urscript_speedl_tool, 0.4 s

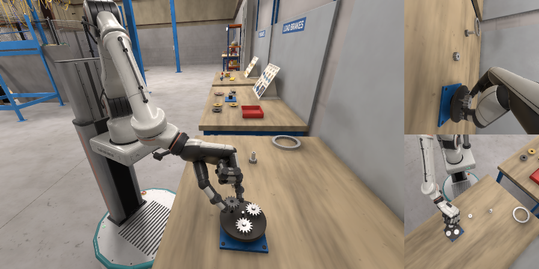R 62 379 354, 39 69 -62, 84 2 54, 19, tips 21 38 176, 22 93 178, 9 64 89, -15 61 79, -31 60 72. Base. Camera 470, -2 45 89, 100 5 0

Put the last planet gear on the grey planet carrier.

speedl(in_tool([0.019, 0.000, 0.017, 0.00, 0.00, 0.00]), a=5)
rq_move(248)
set_thumb([0.000, 0.000, 0.000])
set_index([0.000, 0.000, 0.000])
set_middle([0.000, 0.000, 0.000])
set_ring([0.000, 0.000, 0.000])
set_little([0.000, 0.000, 0.000])
set_base([0.000, 0.000, 0.000])
